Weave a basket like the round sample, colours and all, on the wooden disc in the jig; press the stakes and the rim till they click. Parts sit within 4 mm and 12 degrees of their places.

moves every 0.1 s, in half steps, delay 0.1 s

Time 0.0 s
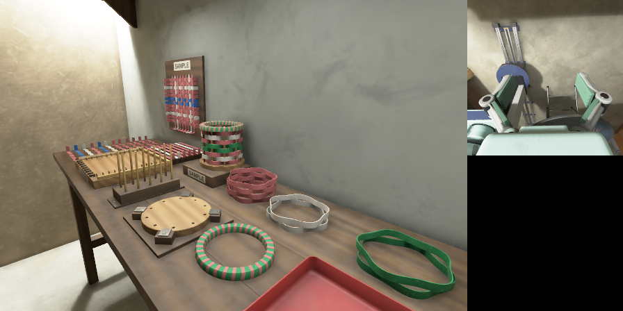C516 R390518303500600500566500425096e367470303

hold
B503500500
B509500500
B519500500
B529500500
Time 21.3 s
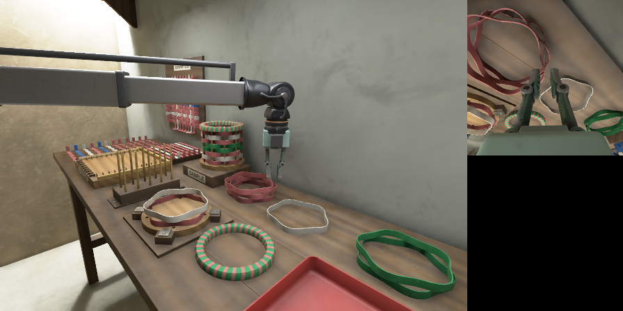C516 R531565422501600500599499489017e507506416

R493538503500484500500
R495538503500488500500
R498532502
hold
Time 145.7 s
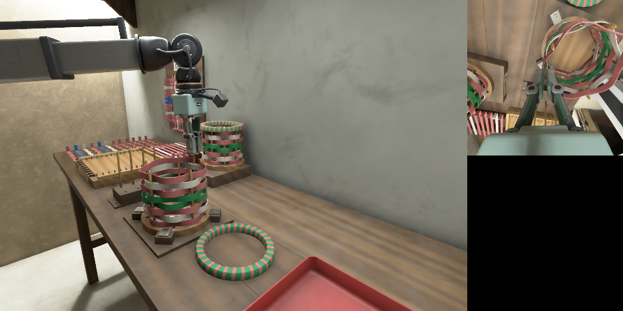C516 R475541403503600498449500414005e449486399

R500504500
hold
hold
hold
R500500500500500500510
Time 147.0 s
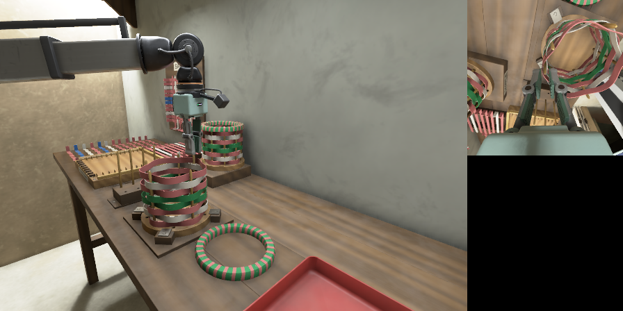C516 R475539403501600500449500414013e450485398

hold
hold
R500500500500500500487
hold
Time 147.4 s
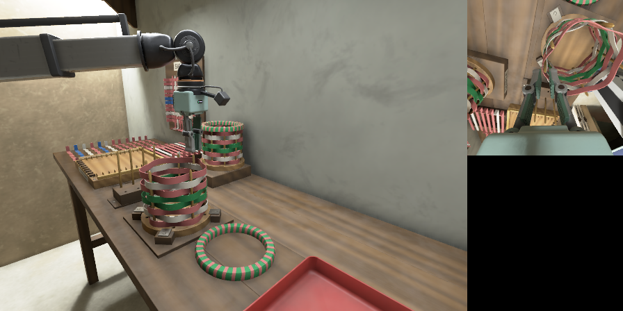C516 R475538403500600500449500414013e450483398

hold
hold
R500502500
R500510500
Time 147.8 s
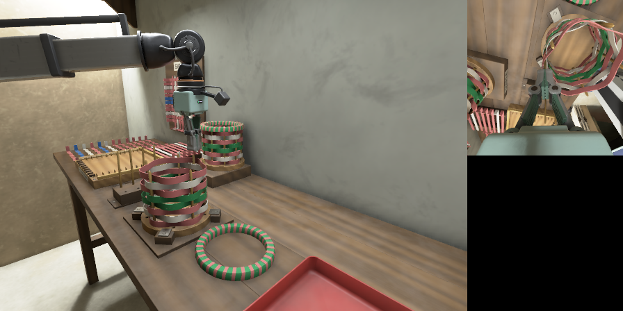C516 R475538403500600500449500414000e450483398

R500518500
R500524500
R500524500
R500522500
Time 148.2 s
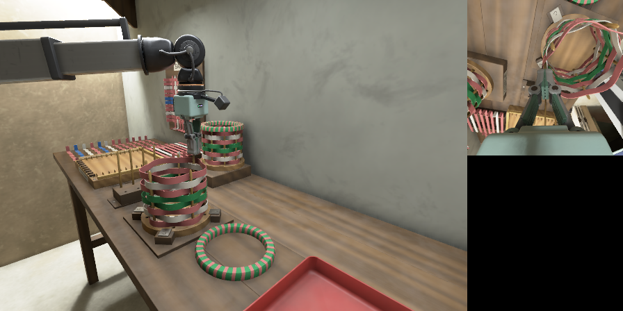C516 R475541403500600500449500414000e450485398

R502524500
R502524500
R502524500
hold
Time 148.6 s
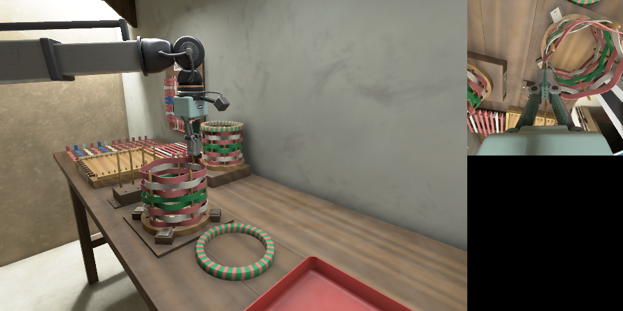C516 R475541403500600500449500414000e451486398

hold
R502500500
R498478502500498500514
R487474504500494500500
R466476508500490500500
R434488517500480500500
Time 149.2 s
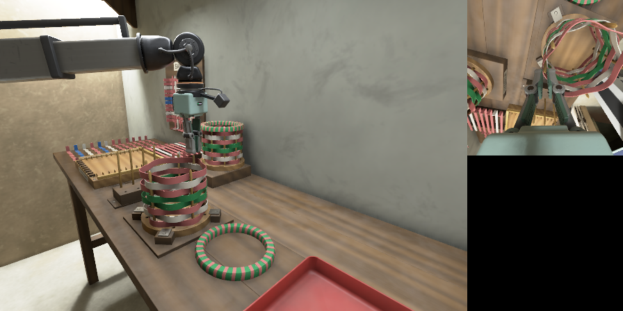C516 R474538403500600500451500413018e450484398

R408498524500472500500
R387498531500464500500
R378500533500460500500
R376500535500460500500
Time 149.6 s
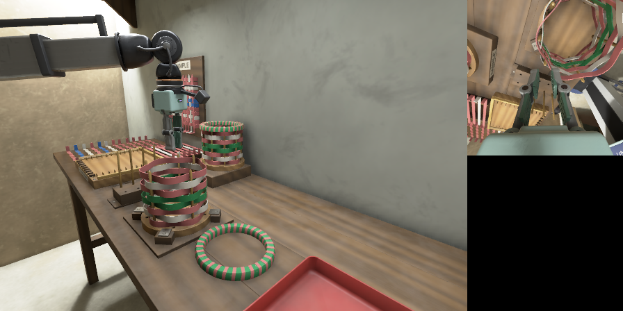C516 R459538407500600500465500406020e437483401

R374500533500460500500
R372500534500460500500
R374500533500460502500
R378500533502460502500
